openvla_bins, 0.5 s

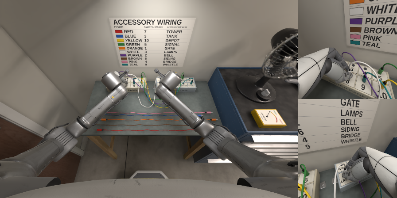R 87 -120 845, -40 25 89, 62 -64 45, 1, tips 16 38 135, 18 61 136, 7 49 67, -11 47 60. L -158 -119 850, 40 25 88, 62 64 -46, 0, tips 17 -40 135, 17 -62 136, 7 -49 67, -11 -46 60. Base. Head 0 54. Camera 703, 0 -58 -81

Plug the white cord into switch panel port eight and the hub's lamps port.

128 131 132 128 128 128 1 129 133 126 129 123 126 128 127 128 128 128 128 128 128 128 128 128 128 0 128 128 128 128 128 128 128 128 128 128 128 128 128 128 128 128 128
